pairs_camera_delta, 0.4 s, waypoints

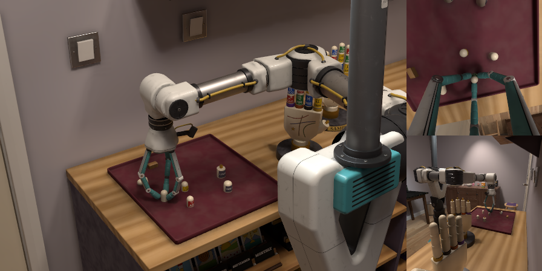R -102 152 1448, 0 87 49, -18 49 -85, 18, tips 0 -14 199, 13 8 199, -14 8 200. Base. Camera 873, -1 -87 -49

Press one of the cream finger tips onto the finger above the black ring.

position x=+0 y=+0 z=+0 rotation rx=+0.1 ry=-0.1 rz=+0.1 grip=-18 thumb thumb_x=+0 thumb_y=+11 thumb_z=-4 index index_x=-14 index_y=-9 index_z=-6 middle middle_x=+13 middle_y=-7 middle_z=-5 | base forward=+0 left=+0 turn_left=+0.0
